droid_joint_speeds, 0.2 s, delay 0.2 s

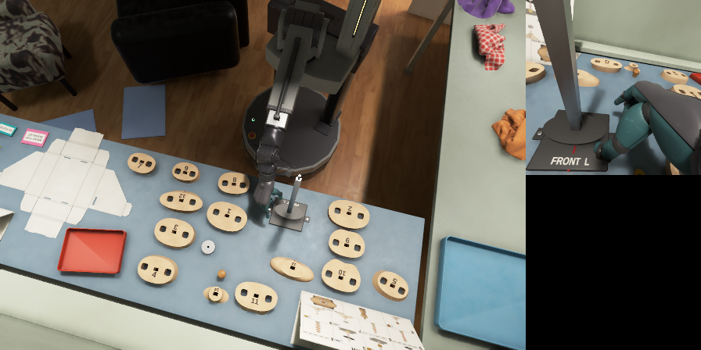R joints -16 75 36 17 -32 15, 646 237 823, 3 45 -89, 100 -3 1, 50, tips 16 0 122, 16 94 121, 6 37 87, -9 31 78, -18 32 70. Torso joints 627. Base. Camera 976 385 2178, -29 -18 -94, -52 85 0

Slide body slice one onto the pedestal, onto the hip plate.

[-0.04, -0.03, 0.005, -1.11, 0.02, 1.54, 0.52, -0.003, 0.017, -0.003, 0.002, -0.010, -0.001, 0.000, 0.000, 0.000, 0.000, 0.000, 0.000, 0.000, 0.000, 0.000, 0.000, 0.000, 0.000, 0.00]
